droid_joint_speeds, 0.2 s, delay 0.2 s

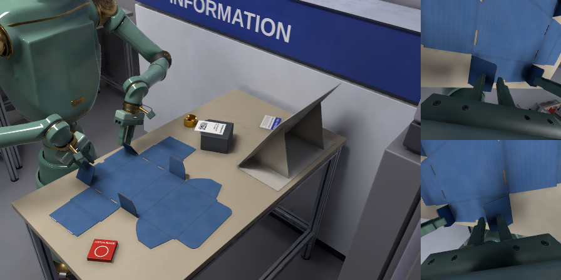R joints 37 53 -61 120 84 -79 81, 359 -155 62, 6 40 -91, -2 -91 -40, 26. L joints 45 30 -69 112 78 -87 95, 366 20 63, 4 -42 -91, -4 -91 42, 26. Torso joints 351. Base. Camera 1316 -808 961, -46 67 -58, 81 58 3

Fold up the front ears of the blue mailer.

[-0.07, -0.12, -0.04, -0.17, -0.13, 0.09, -0.09, 0.77, -0.07, -0.09, -0.03, -0.17, -0.13, 0.12, -0.11, 0.76, 0.000, 0.000, 0.000, 0.00]
